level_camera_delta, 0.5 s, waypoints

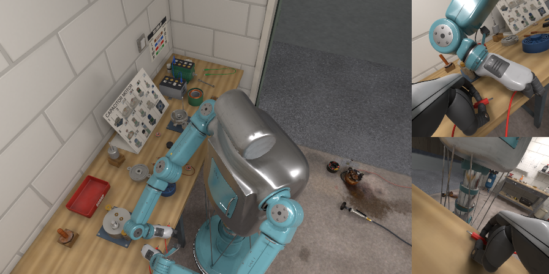R -160 1329 464, 7 94 33, 98 0 -21, 0, tips 19 37 104, 19 58 105, 6 43 69. L -200 1288 356, 12 96 26, 91 0 -42, 0, tips 18 -37 106, 18 -59 107, 7 -46 62. Base. Camera 1323, 1 79 61, 100 -2 0

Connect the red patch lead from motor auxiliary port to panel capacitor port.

R475434493490506502500t500508496i502490496m500500495 L487443448481493508499t502491496i502511493m500500500
